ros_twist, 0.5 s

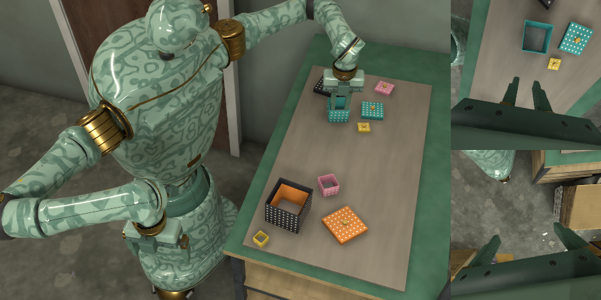R 418 -340 191, 0 0 -100, 87 50 0, 110. L 436 366 135, 2 0 -100, 83 56 1, 28. Camera 927 -596 1121, -48 46 -74, 74 67 -7

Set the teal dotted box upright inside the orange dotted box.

right_twist: {linear: {x: 0.000, y: 0.000, z: 0.000}, angular: {x: 0.00, y: 0.00, z: 0.00}}
right_gripper: {position: 0.110}
left_twist: {linear: {x: -0.081, y: 0.138, z: -0.027}, angular: {x: 0.02, y: 0.00, z: 0.17}}
left_gripper: {position: 0.028}
